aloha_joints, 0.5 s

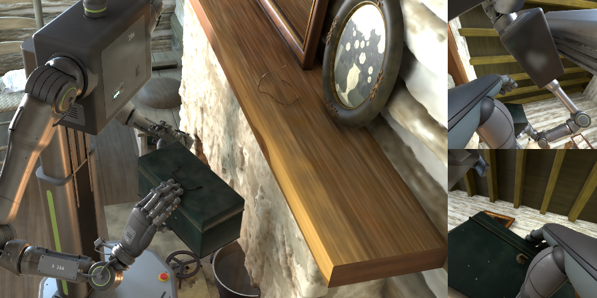R joints -11 41 107 -8 60 69, 428 -328 1237, 46 89 -1, 0 1 100, 114, tips 19 -29 140, 26 125 147, 5 124 150, -14 124 145, -33 121 124. L joints -27 0 93 -55 109 77, 167 78 1017, 0 -100 0, 0 0 -100, 114, tips 18 36 134, 25 -146 133, 5 -147 134, -15 -147 130, -35 -143 106. Torso joints 932. Camera 917 -1396 2388, -25 74 -63, 93 37 7
[-0.463, -0.002, 1.623, -0.957, 1.911, 1.340, 1.00, 0.018, 0.036, 0.134, 0.025, -0.146, 0.133, 0.005, -0.147, 0.134, -0.015, -0.147, 0.130, -0.035, -0.143, 0.106, -0.187, 0.724, 1.873, -0.141, 1.041, 1.212, 1.00, 0.019, -0.029, 0.140, 0.026, 0.125, 0.147, 0.005, 0.124, 0.150, -0.014, 0.124, 0.145, -0.033, 0.121, 0.124, 0.932]

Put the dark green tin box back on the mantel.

[-0.464, -0.001, 1.623, -0.957, 1.911, 1.339, 1.00, 0.018, 0.035, 0.133, 0.025, -0.147, 0.133, 0.005, -0.147, 0.134, -0.015, -0.146, 0.131, -0.034, -0.143, 0.106, -0.062, 0.970, 1.839, 0.193, 0.887, 1.089, 1.00, 0.013, -0.006, 0.147, 0.025, 0.103, 0.151, 0.006, 0.109, 0.151, -0.014, 0.113, 0.147, -0.033, 0.121, 0.123, 0.932]
